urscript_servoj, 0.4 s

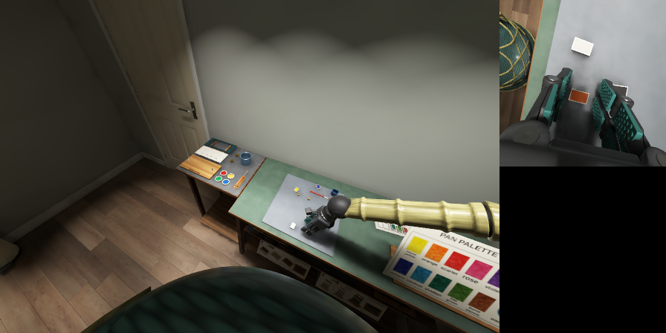R joints 95 42 52 119 77 42 -1, 590 -90 53, 4 28 -96, 99 -16 -1, 42. Torso joints 771. Camera 126 30 824, 67 27 -69, 38 -93 0
servoj([1.6611, 0.7296, 0.9157, 2.0793, 1.3359, 0.7397, -0.0239])
rq_move(159)
set_torso([0.771])

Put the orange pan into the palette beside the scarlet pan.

servoj([1.6226, 0.7270, 0.9265, 2.0619, 1.3073, 0.7371, -0.0216])
set_torso([0.775])
